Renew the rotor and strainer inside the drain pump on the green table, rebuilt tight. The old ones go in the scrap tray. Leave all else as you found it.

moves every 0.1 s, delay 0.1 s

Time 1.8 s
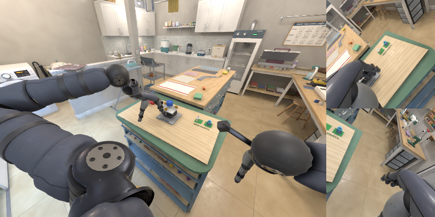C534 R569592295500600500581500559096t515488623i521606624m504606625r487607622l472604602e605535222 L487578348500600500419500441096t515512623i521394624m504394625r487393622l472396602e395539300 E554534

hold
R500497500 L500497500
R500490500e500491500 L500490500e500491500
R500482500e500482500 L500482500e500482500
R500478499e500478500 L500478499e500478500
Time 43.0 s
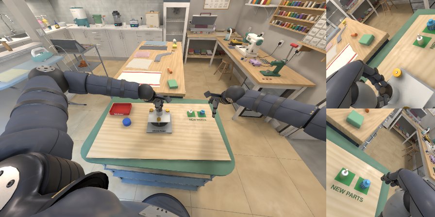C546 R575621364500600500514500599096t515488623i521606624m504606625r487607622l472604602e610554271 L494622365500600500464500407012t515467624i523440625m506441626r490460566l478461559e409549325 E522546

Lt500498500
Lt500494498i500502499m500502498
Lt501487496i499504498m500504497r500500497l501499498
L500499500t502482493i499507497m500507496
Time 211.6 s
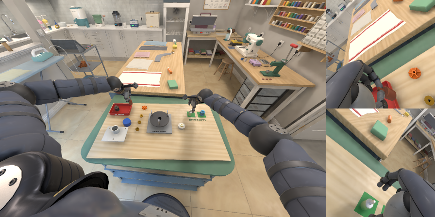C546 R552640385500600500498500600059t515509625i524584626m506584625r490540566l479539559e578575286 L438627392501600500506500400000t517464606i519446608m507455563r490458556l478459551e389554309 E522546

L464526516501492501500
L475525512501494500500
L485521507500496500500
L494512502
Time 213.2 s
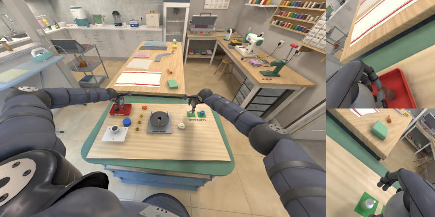C546 R552640385500600500498500600059t515509625i524584626m506584625r490540566l479539559e578575286 L423649398500600500517500401000t517464606i519446608m507455562r490458556l478459551e393560313 E522546

hold
L500499500
hold
Rt500504500i500496500m500496500
Rt500511500i500490500m500490500
Rt500505500i500498500m500498500r500500499
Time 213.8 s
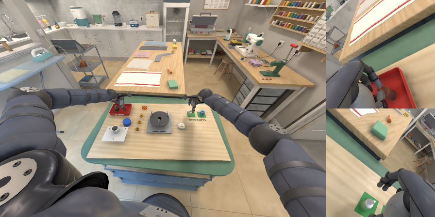C546 R552640385500600500498500600052t515513625i524580626m506580625r490540566l479539559e578575286 L423650398500600500517500402000t517464606i519446608m507455562r490458556l478459551e393561313 E522546

Rt500501500i500498500m500498500r499500500
Rt500503500i500496500m500496500
Rm500495500
Rm500496500
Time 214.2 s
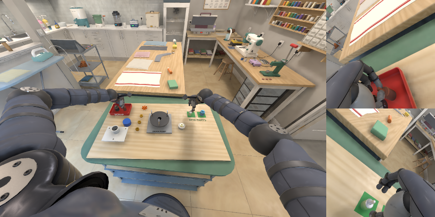C546 R552640385500600500498500600042t515518625i524575626m506575625r490540566l479539559e578575286 L423650398500600500517500401000t517464606i519446608m507455562r490458556l478459551e393561313 E522546

Rt501505499i500497499m500497499r501500500
Rt500501500i500500499m500499500
hold
Ri500501500m500501500
Ri500500501 Lt502495498r500499500
R500501499
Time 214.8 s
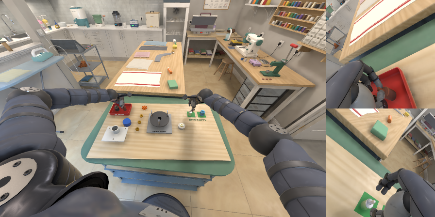C546 R552640385500600500498500600038t515520625i524573625m506573625r491540566l479539559e578575286 L423650398500600500517500401000t517464606i519446608m507455562r490458556l478459551e393561313 E522546

R501509499
R501518499500501500500
R501520500
R500517500
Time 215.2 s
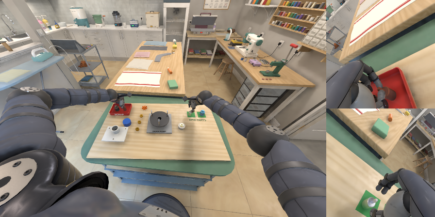C546 R552645385500600500499500600038t515520625i524573626m506573625r491540566l479539559e576578286 L423650398500600500517500401000t518465606i519446608m507455562r490457556l478459551e393561313 E522546

R500514500
R500512499
R500507499
R500502500
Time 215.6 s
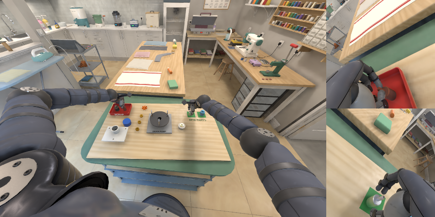C546 R552651385500600500499500600038t515520625i524573626m506573625r491540566l479539559e573581286 L423650398500600500517500401000t518465606i519446608m507455562r490457556l478459551e393561313 E522546

hold
hold
Rt500505500i500495500m500496501 Lt500496498i501505497
Rt500511500i500494500m500489501 L500500500500502500500t500499499i500502499
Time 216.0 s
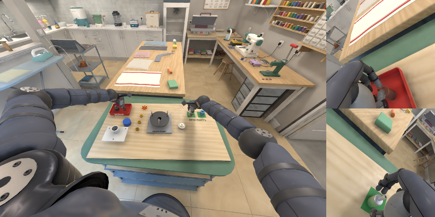C546 R552652385500600500499500600037t515521625i524572626m506573625r491540566l479539559e573581286 L423650398500600500517500402000t518465606i519446608m507455562r490457556l478459551e393561313 E522546

Rt500506500i500494500m500490500 L500500500500503500500t500501500i500499500
Rt500505500i500494500 L500498499500502500500t500502500i500498500
Rt500502499i500498499 L500489499t500504501i499497500e497493498
Rt501509498i499495499m500496499r500500499l500501499 L502479500501501500500t500505500i499496499
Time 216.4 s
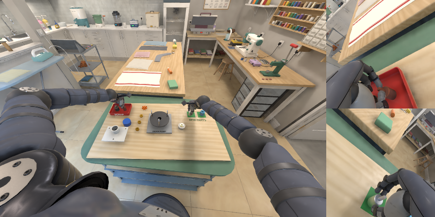C546 R552651385500600500499500600022t515528625i524565626m506564626r491540566l479539559e573581286 L423649398500600500514500401002t518466606i519445608m507455562r490457556l478459551e393561313 E522546

Rt501513496i499495498m500494497r500500497l500500497 L510477500500504500500t499511500i498487500m500501505r500501502l500500503
Rt500507498i500497499m500496498l501500497 L520480500500508500500t499507500m500501506r500502506l500501503
Rt500507498i500497499m500495498r500500497l501500497 L535485501500514500500t499504500i499491500m500500506r500501504l501502506
Rt500508498i499496499r500500497l501501497 L546490501500518500500m500500506r500501503
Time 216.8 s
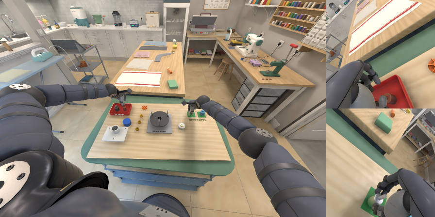C546 R552651385500600500499500600018t515530624i524564625m506563625r491540563l479539556e573581286 L432639398500600500502500400017t517476606i517432608m507456568r490459561l478460555e392557313 E522546

Rt500510498m500494498 L551494501500520500500t500499500m500500505r500500502l500500503
R500498500t500511497i499495499r499500497l500500498 L549497501500519500500m500501504l500500502e518496516
R499489499m500493498r499500497l500500498 L541499501500516500500r500500502l500500502
R497478498500499500500t500511497 L530499500500512500500m500500501r500500502
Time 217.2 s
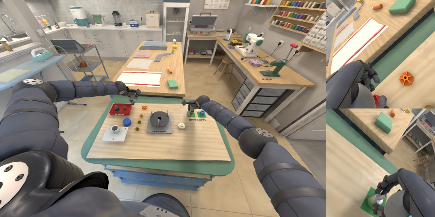C546 R552650385500600500499500600017t515531624i523563625m507563625r490540559l479540553e574580286 L452638399500600500474500403016t517475606i517431608m507457573r490459563l478460558e399556319 E522546

R490468496500498500500t501512497m499493497r500501498l500501498 L516500499500507499500r500500502
R480462493500497500500t501513496i499494498m499492496 Lr500500502
R470462490500495500500t501514496i499493498m499491496l500501499
R466465487499494500500t501515496r500501499l500501499 L499500500500500500500
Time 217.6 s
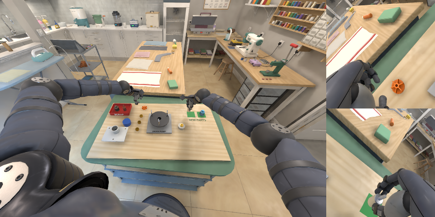C546 R544635383500600501494499600017t515531624i523563625m506562625r490541557l479541552e580572287 L457638399500600500468500405016t517475606i517431608m507456574r490459565l478460559e401556320 E522546

R463470486499493500500t501515495 L500500500
R461473486500493500500r500501499
R459477485500493500500e492492505
R457481485500492500500
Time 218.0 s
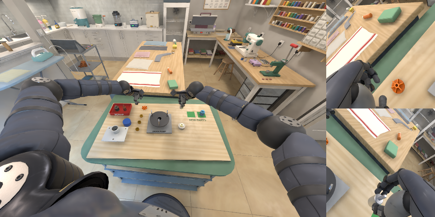C546 R527623376500600501484500599016t515531624i523563625m506562625r490542556l478541551e579566288 L457638399500600500468500405016t517475606i517431608m507456574r490459565l478460559e401556320 E522546

R454486484499492500500r499502499
R454490484499492501500
R454499484500492501500
R456509484500492500500
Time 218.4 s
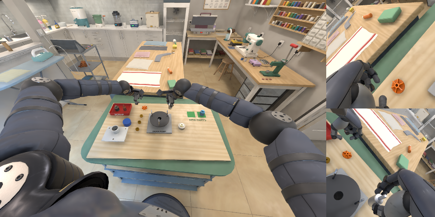C546 R509619370500600500473500596016t515531624i523563625m506562625r490543556l478541551e574564290 L457638399500600500468500405016t517475606i517431608m507456574r490459565l478460559e401556320 E522546

R464523487500493500500
R473533491500495500500
R485535495
R494529497500499500500t500515496i499493498
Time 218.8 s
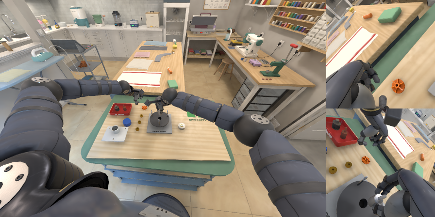C546 R494632365500600500465500594016t515531624i523563625m506562625r490543556l478541551e564571291 L457638399500600500468500405016t517475606i517431608m507456574r490459565l478460559e401556320 E522546

R499516499
R501505499
hold
hold
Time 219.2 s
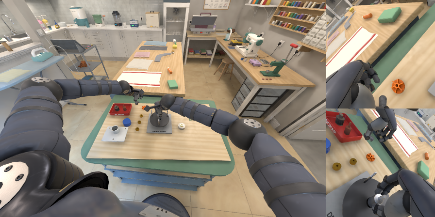C546 R494636365500600500464500593017t515531624i523563625m506562625r490543556l478541551e563573290 L457638399500600500468500405016t517475606i517431608m507456574r490459565l478460559e401556320 E522546

R500503501t500513496i499494498m500493497
R500506501t499512496
R500507500500499500500e498509498
R500506500e499511497
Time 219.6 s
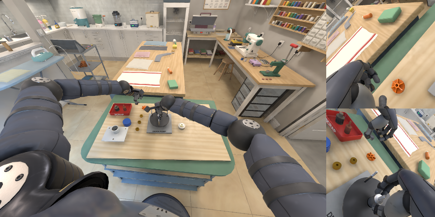C546 R494638365500600500464500593017t514530624i523562625m506562625r490543556l478541551e562575290 L457638399500600500468500405016t517475606i517431608m507456574r490459565l478460559e401556320 E522546

Rt501514496
Rt501515495m500492497
Ri500494498
hold
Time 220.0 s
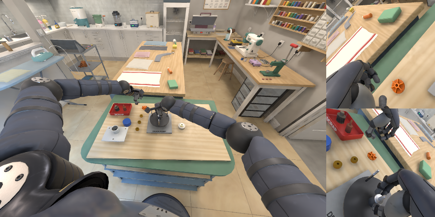C546 R494639365500600500464500593017t514531624i523562625m506562625r490543556l478541551e562577289 L457638399500600500468500405016t517475606i517431608m507456574r490459565l478460559e401556320 E522546

R500501500
R500505500
R500509499
R500509499
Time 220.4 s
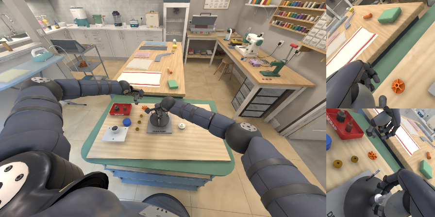C546 R494641365500600500464500593016t514531624i524562625m506562625r490543556l478541551e561578289 L457638399500600500468500405016t517475606i517431608m507456574r490459565l478460559e401556320 E522546

R500506500
R500503500
hold
Rt502515496i498494498
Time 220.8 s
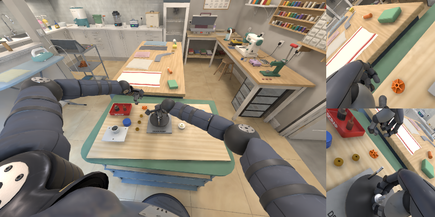C546 R494643365500600500464500593016t514531624i524562624m506562625r490543556l478541551e561579289 L457638399500600500468500405016t517475606i517431608m507456574r490459565l478460559e401556320 E522546

hold
Rt502511497i499495499m500493497
R500500500500501500500t500504499i500498500m500498499
R500500500500503500500t499499500i501501500m500501500
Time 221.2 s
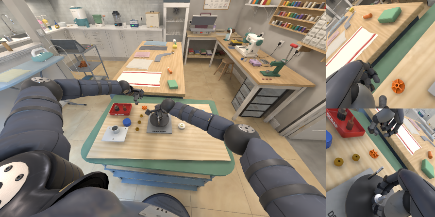C546 R494643365500600500464500593017t515530624i524562625m506562625r490543556l478541551e561579289 L457638399500600500468500405016t517475606i517431608m507456574r490459565l478460559e401556320 E522546

R500500499500503500500t499498500i501502500m500503500
R500499499500502500500t500497500i500504500m500504500
R501490500t500496500i500505500m500504500
R501480500t501489500i500512500m500512500r500498504l500499504
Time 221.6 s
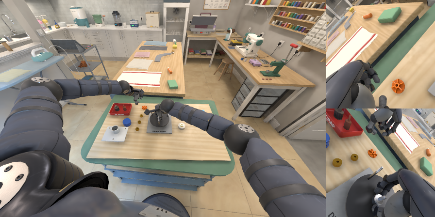C546 R494642365500600500467500594023t514527624i524565625m506566625r490543556l478541551e561579289 L457638399500600500468500405016t517475606i517431608m507456574r490459565l478460559e401556320 E522546

R501475500t501484500i500517500m500517500r500499503l500499503
R502473499500501500500t501486500m500515500r500498507l501498506
R511472498500502500500r500500504l500500503
R522473496500503500500r500500504l500500503
